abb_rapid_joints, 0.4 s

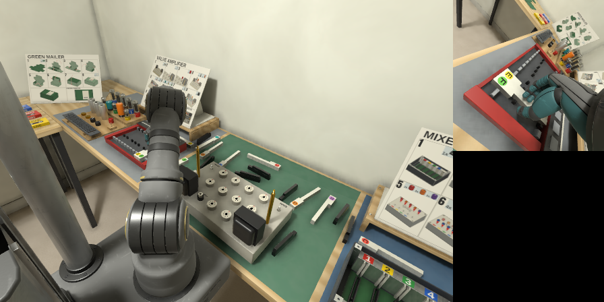R joints -43 49 13 73 18 36 -54, 362 477 63, 0 -10 -100, -1 100 -10, 20, tips 13 23 105, 18 56 105, 4 56 105. Torso joints 541. Base. Camera -90 -268 610, 66 51 -56, 64 -77 5
MoveAbsJ [-42.6,48.9,12.8,72.7,18.3,36.4,-54.3], vmax, fine, tool0;
g_MoveTo 19.8;
Set_thumb [12.7,23.4,104.6];
Set_index [17.7,55.9,105.4];
Set_middle [3.6,55.7,105.3];
Set_torso [540.9];
Set_base [0.0,0.0,0.0];

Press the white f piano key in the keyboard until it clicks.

MoveAbsJ [-42.6,50.8,12.9,72.6,18.2,34.9,-54.8], vmax, fine, tool0;
g_MoveTo 19.6;
Set_thumb [12.6,22.8,104.6];
Set_index [17.7,56.5,105.7];
Set_middle [3.5,56.4,105.2];
